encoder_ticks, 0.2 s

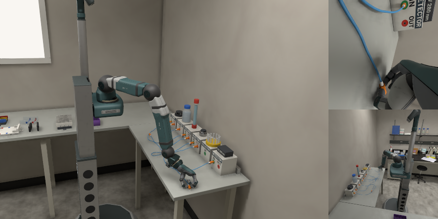R joints 54 82 84 -38 -55, 414 -525 1, -15 -63 -76, 97 -24 0, 2, tips 18 34 106, 19 59 108, 6 44 73. Torso joints 859. Camera -189 -1581 897, 35 87 -34, 93 -36 4
2666,2980,2998,1615,1426,2,18,34,106,19,59,108,6,44,73,859

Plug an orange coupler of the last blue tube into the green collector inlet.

2666,2983,2997,1616,1425,0,21,58,90,23,36,91,6,44,70,859
